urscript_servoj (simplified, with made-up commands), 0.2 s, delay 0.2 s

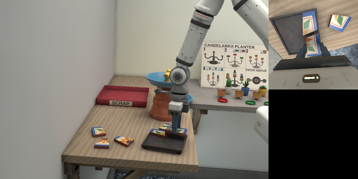R joints 25 39 123 0 17 0, 449 -179 54, 0 0 -100, -42 -91 0, 47. Torso joints 524. Camera 730 1121 597, -8 -96 -28, -100 7 3
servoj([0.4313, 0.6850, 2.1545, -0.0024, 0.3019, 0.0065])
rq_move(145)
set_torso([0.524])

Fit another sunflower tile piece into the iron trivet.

servoj([0.4328, 0.6983, 2.1479, -0.0027, 0.2949, 0.0057])
rq_move(166)
